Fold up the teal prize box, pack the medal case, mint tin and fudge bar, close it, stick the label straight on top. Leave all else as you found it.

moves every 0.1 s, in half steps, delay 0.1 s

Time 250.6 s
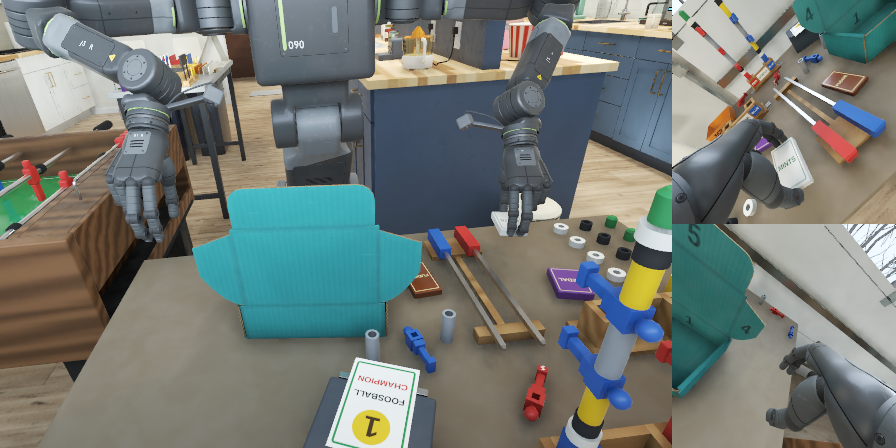C529 R425574389500600498498498400060t514509625i524584625m507584625r490540567l478539559e361502455 L574600426499600498509502600070t515496624i524410625m506410625r490459558l479460553e614509506

Lr500499499l500499499
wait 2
Lt499488500r500498499l500499499
R501498501e504494496 L500496503
hold
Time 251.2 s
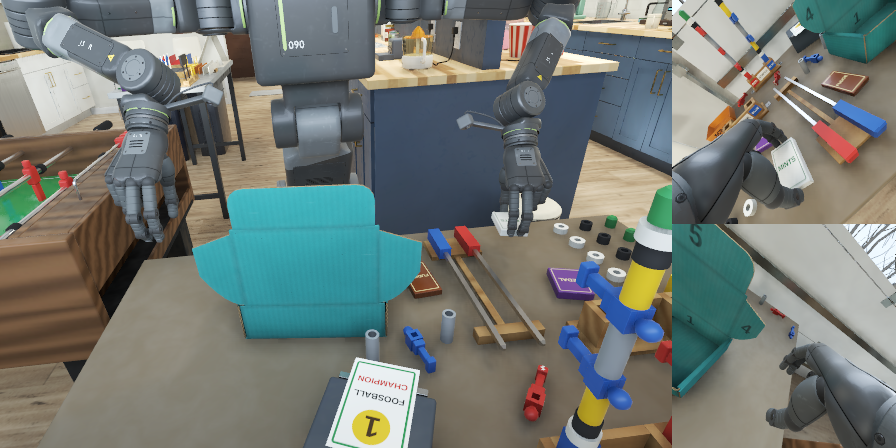C529 R425574389500600498498498400060t514509625i524584625m507584625r490540567l478539559e361502455 L575600426499600498509502600070t515496624i524410625m506410625r490457556l478458551e614509505

hold
hold
hold
L494460500
L486426497
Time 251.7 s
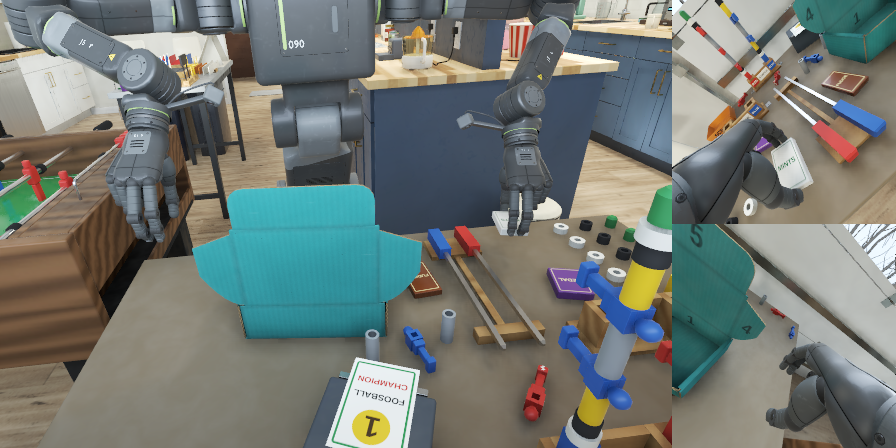C529 R425574389500600498498498400060t514509625i524584625m507584625r490540567l478539559e362501455 L575600426499600498509502600070t514496624i524410625m506410625r490457556l478458551e614508506

L458426485499498499500
L428458477501498499500e489488450
L405484466t502488500i499506501
L396494460500498500500
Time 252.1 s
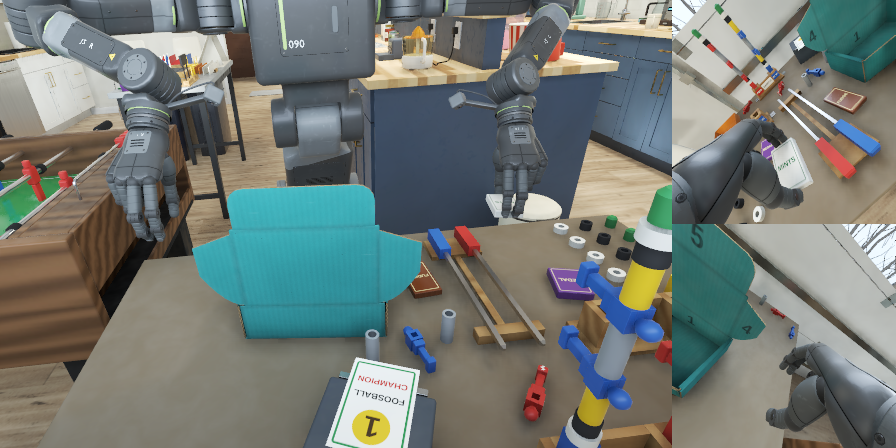C529 R425574390500600498498498400060t514509625i524584625m507584625r490540567l478539559e362501455 L568589424500600498508502600070t514496624i524410625m506410625r490457556l478458551e614505504

L391498460
L389498462500498500500e452512400
L392498462e445508401
L395498462500498500500e439510406
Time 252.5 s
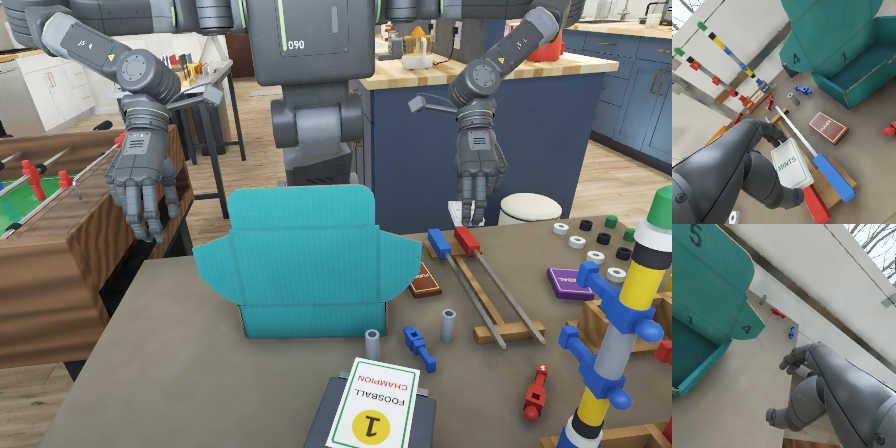C529 R425574389500600498498498400060t514509625i524584625m507584625r490540567l478539559e361501455 L547588416500600499507501600071t516496624i523410626m506410625r490457556l478458551e606507485

L393498463e430516412
L393498463e423518416
L392496462497498500500t499488500m501507500e420516421
L393500463e413516425
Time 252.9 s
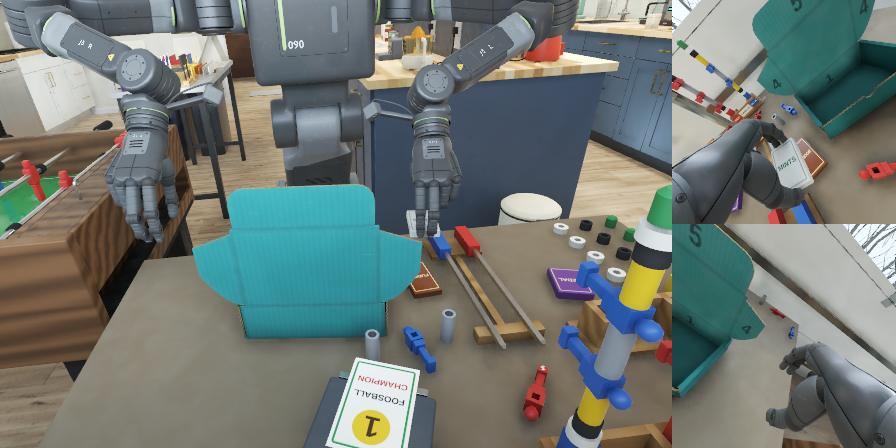C529 R425574389500600498498498400060t514509625i524584625m507584625r490540567l478539559e362501455 L527588408500600499506501600070t516496624i523410626m506410625r490457556l478458551e593510468

L393498463499498501500e408514432
L395496462500498500500
L395496462
L393498463500498500500e399514452
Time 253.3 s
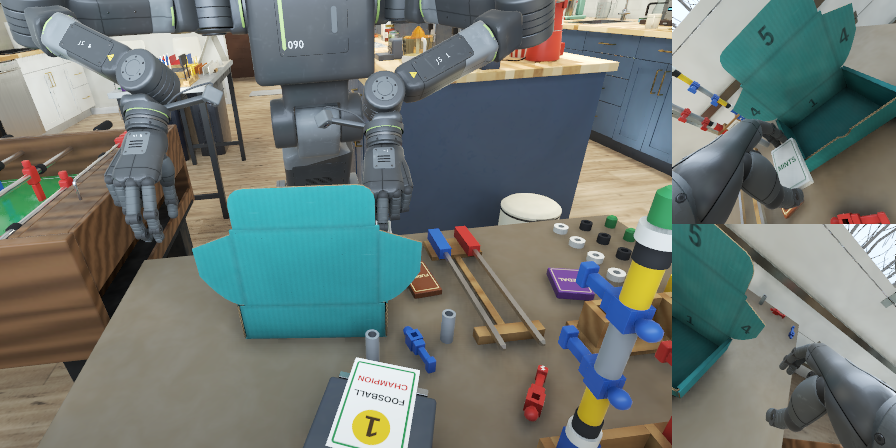C529 R425574389500600498498498400060t514509625i524584625m507584625r490540567l478539559e361501455 L506588400500600498505502600070t515496624i523410626m507410625r490457556l478458551e576512454

L395498465e399512460
L395496465499498501500e393512466
L396496463e392514473
L399502463499498501500e392516481
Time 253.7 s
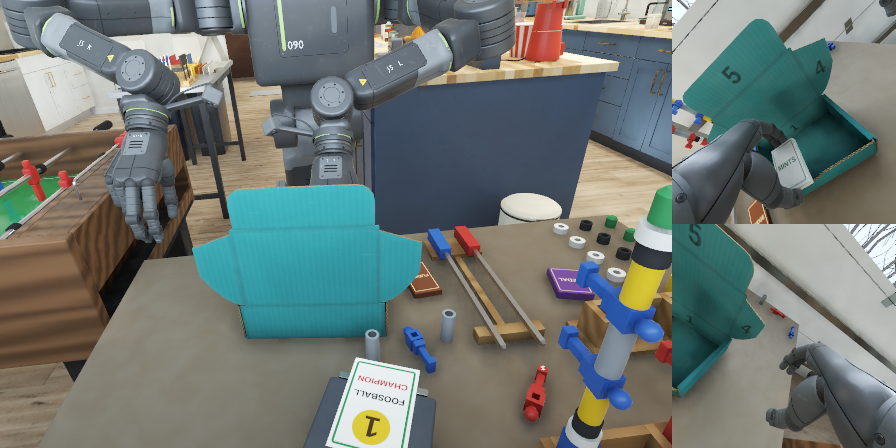C529 R425574389500600498498498400060t514509625i524584625m507584625r490540567l478539559e361501455 L485588393500600499504501600070t514496624i523410626m507410625r490457556l478458551e557515446

L420516468e407530492
L444532473e431552505
L475552482e459574514
L492566488e472584523
